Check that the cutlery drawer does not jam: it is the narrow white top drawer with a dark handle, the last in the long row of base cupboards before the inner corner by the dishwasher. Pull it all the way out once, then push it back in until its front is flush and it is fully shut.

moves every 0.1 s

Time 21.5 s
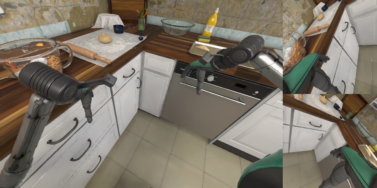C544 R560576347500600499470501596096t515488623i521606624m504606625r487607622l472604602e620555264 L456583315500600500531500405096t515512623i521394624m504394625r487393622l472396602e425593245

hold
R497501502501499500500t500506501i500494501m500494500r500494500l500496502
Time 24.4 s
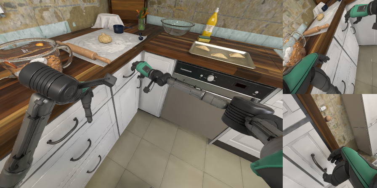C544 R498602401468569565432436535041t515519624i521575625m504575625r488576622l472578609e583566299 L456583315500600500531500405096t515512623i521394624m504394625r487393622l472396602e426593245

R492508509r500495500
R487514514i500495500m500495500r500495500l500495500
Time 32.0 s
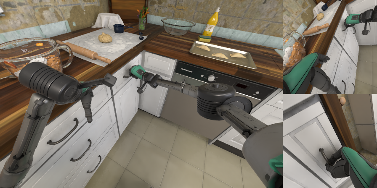C545 R491615412468569564432436535000t515544623i521551625m508550625r487559622l472549609e561561307 L457583315500600499531499405096t515512623i521394624m504394625r487393622l472396602e426593244

R501496499
R499496499
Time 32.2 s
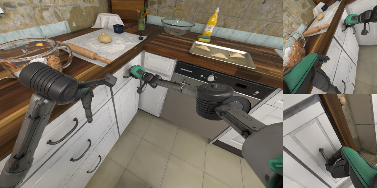C545 R490615413468569565432436535000t515544623i521551625m508550625r487559622l472549609e559561308 L457583315500600499530500405096t515512623i521394624m504394625r487393622l472396602e426593244

R498496499
R497496500
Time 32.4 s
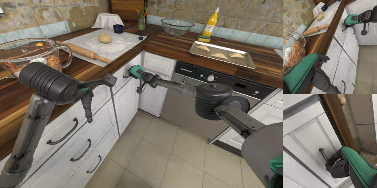C545 R490615413468569565432436535000t515544623i521551625m508550625r487559622l472549609e559561308 L457583315500600500531500405096t515512623i521394624m504394625r487393622l472396602e426593244

R497495501
R496495501
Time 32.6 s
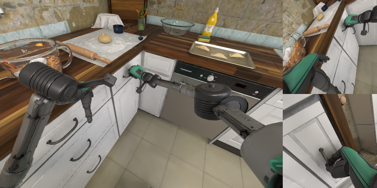C544 R490615413468569565432436535000t515544623i521550625m508550624r487558622l472549609e558561308 L456583315500600500531500405096t515512623i521394624m504394625r487393622l472396602e425593245

R495495501 L500499499
R495495501r501496499
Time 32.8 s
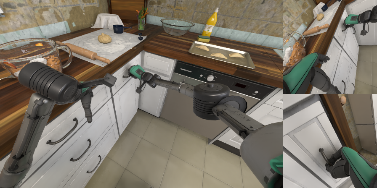C544 R489615413468569565432436535000t515543623i521550625m508550624r487557621l472549609e557561308 L456583315500600500531500405096t515512623i521394624m504394625r487393622l472396602e425593245

R494496501
hold
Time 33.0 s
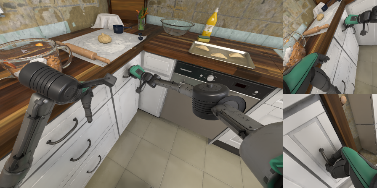C544 R489615414468569565432436535000t515543623i521550625m508550624r488557621l472549609e556561308 L456583315500600500531500405096t515512623i521394624m504394625r487393622l472396602e425593245

R495495500r501494498
R497494499t506538476i498478488m497491494
